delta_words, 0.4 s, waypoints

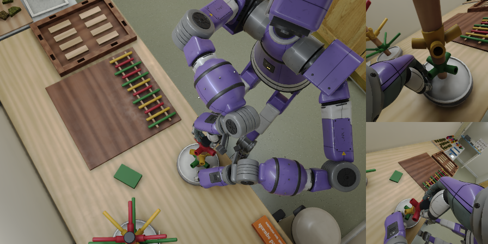R 134 998 374, 12 98 -15, -75 19 64, 28, tips 15 23 125, 24 66 126, 6 67 125, -10 43 56. L 160 1224 327, -1 97 26, 97 -4 22, 7, tips 15 -36 124, 24 -58 125, 6 -58 125, -10 -41 66. Base. Camera 1266, 6 92 40, 100 -6 0

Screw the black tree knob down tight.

R near 2 ccw 52 open 11t500495499i500507500m500506500r500499505 L right 3 down 12 away 1 tipaway 1 tipright 1 open 9t500501500i500500500m500483507r500500500 B500500500
